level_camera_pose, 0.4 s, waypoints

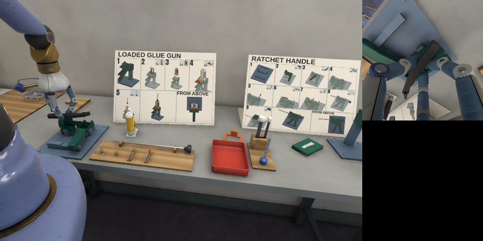R -410 351 643, -1 100 0, -20 0 98, 19, tips 0 -20 147, 14 9 146, -14 9 147. Base. Camera 443, 1 50 86, 100 -2 0
R398588411499600500480500598019t500500500i500500500m500500500 B500500500

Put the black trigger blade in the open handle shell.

R398590398499600499427500568005t500505498i497497499m502496498
